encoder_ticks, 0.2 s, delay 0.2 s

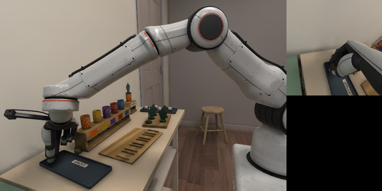R joints -31 42 77 -69 58 94, 780 284 791, 22 8 -97, 73 -67 12, 15, tips 21 47 177, 34 84 179, 9 84 179, -14 57 94, -30 55 85. Torso joints 356. Base. Camera 227 621 1103, 44 -88 -19, -90 -44 -4
1690,2522,2919,1263,2709,3112,15,21,47,177,34,84,179,9,84,179,-14,57,94,-30,55,85,356,0,0,2048

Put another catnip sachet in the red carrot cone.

1690,2522,2918,1265,2711,3108,16,21,45,176,34,83,178,9,83,177,-14,58,90,-30,56,82,356,0,0,2048
